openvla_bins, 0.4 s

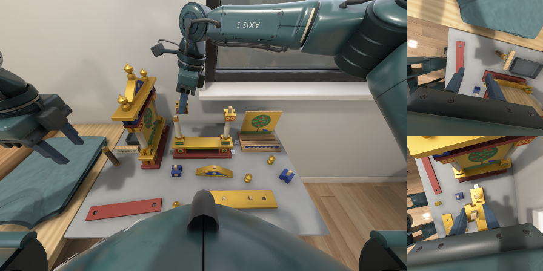R -68 -94 429, -26 68 68, -4 -72 70, 35. L -328 34 332, 0 70 71, -1 -71 70, 48. Base. Head 0 46. Camera 492, 0 -70 -72

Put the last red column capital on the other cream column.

123 130 134 127 133 132 59 128 128 128 128 128 128 112 128 128 128 128 128
